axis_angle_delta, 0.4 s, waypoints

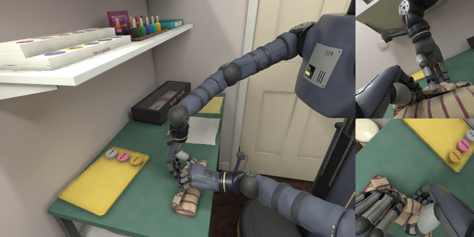R 546 117 497, -56 21 -80, 79 -14 -60, 64, tips 15 7 124, 21 86 125, 4 86 125, -13 86 122, -27 89 109. L 556 164 511, 62 -30 -72, -75 4 -66, 0, tips 15 -40 125, 24 -49 125, 4 -47 125, -13 -47 122, -28 -49 110. Base. Camera 524 623 1021, 8 -86 -50, -100 -6 -6

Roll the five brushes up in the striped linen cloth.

right position: -1.1 0.3 0.6; rotation: 0.37 0.88 0.31 0.1; gripper: 6.4; thumb: 0.0 0.0 0.0; index: 0.0 0.0 0.0; middle: 0.0 0.0 0.0; ring: 0.0 0.0 0.0; little: 0.0 0.0 0.0
left position: 0.0 0.0 0.0; gripper: 0.0; thumb: 0.2 -2.3 -1.0; index: -0.5 1.3 -0.6; middle: 0.1 0.6 -0.3; ring: 0.0 0.0 0.0; little: 0.0 0.0 0.0
base: 0.0 0.0 0.0
